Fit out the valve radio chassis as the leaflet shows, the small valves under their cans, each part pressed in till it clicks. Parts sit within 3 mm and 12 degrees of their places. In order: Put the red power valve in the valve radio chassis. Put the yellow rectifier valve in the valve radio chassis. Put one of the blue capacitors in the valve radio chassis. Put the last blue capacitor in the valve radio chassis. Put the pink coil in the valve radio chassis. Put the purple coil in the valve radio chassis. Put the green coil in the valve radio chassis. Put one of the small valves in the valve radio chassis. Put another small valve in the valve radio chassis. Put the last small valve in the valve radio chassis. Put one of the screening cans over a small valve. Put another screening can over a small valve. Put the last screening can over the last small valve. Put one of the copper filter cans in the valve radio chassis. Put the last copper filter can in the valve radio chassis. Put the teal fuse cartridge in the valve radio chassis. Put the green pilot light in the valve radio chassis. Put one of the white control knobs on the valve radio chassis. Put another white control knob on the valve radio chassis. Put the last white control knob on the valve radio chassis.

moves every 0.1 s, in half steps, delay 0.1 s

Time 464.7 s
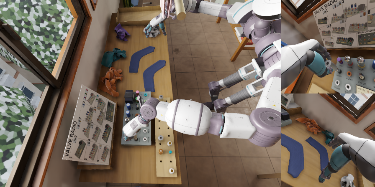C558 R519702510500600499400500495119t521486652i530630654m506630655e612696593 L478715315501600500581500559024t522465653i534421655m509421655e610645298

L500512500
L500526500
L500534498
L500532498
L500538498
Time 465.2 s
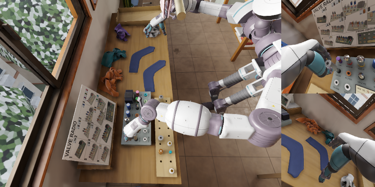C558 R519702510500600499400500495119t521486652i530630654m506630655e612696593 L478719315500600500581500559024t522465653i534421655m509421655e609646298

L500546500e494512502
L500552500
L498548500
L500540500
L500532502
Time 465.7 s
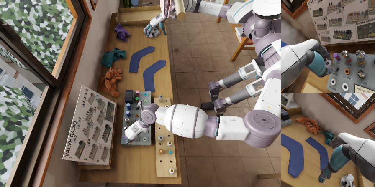C558 R519702510500600499400500495119t521486652i530630654m506630655e612696593 L478731314500600500581500559024t522465653i534421655m509421655e608651298

L500524502
L500518500
L500510500
L500504500
hold
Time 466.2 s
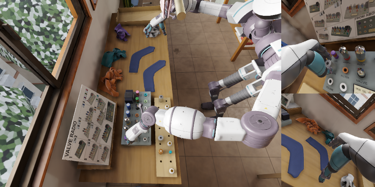C558 R519702510500600499400500495119t521486652i530630654m506630655e612696593 L478737314500600500581500559024t522465653i534421655m509421655e607653299

hold
L500510500t501481494i499509497m499510496
L500518500t502470490i498514495m499515494
L500524500t503469489i498515495m499516494e496506502
L500530500t503469489e494502504
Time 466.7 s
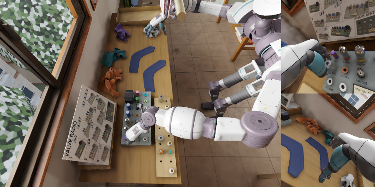C558 R519702511500600499400500495119t521486652i530630654m506630655e612696593 L478738315500600500581500559023t521465653i534422654m509421654e607654299

L500532498e498504502
L500528498m499516494
L500520498
L500510498t503471491m499515494
L500504500t503474492i498512496m499513495
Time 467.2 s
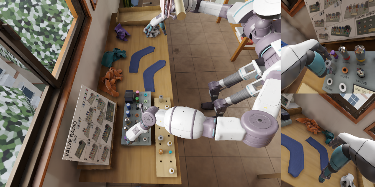C558 R520702511500600499400500495119t521486652i530630654m506630655e612696593 L478738315499600500581500559022t521465652i534422654m509421654e607653299

L500498500t502477493i498511497m499512496
L500496500t502479494i498509497m499511496
Lt502481495i498508498m499510497
Lt502483496m500509497
Lt501484496i499507498
Lt501488497i499506498m500506497
L500502500t500496499i500502499m499502499
Lt500500499i500499500m499500500
L500502500t500501500m500499500
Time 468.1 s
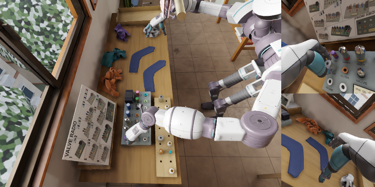C558 R519702510500600499400500495119t521486652i530630654m506630655e612696593 L478738314500600500581500559025t521467653i534420654m508421655e607653299

Li500499500m500499500
Lt500501500i500499500m500499500
L502498500t500502500i500497500m500497500
L506482500t500506500i500494500m500492500
L514464501t500504500m500493500
L534456501t500502500i500496500e534480477
L560462499e552478466
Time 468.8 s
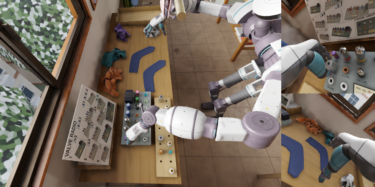C558 R519702510500600499400500495119t521486652i530630654m506630655e612696593 L479734315500600500581500559037t521472653i534415654m508413655e609652298

L586474499t500501500i500498500m501499499e573490452
L606494500e584502448
L612506500m500499500e588508449
L608514500e585512456
L592520499502498498500
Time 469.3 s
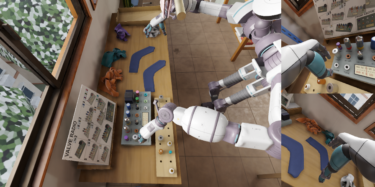C558 R519702510500600499400500495119t521486652i530630654m506630655e612696593 L501729315499600500581501559040t521473653i534412654m509411654e628650286

L574526500
L548534500
L526532500
L510520499
hold
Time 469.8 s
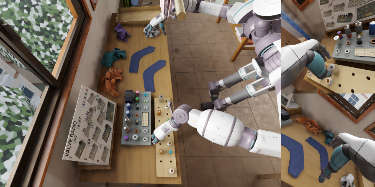C558 R519702510500600499400500495119t521486652i530630654m506630655e612696593 L518735315499600500580500560041t521473653i534412654m509411655e641655280

hold
hold
L502518502
L502536502t500499500i500501500m500502500
L500544500t500495500i500505500m500505500e490502505
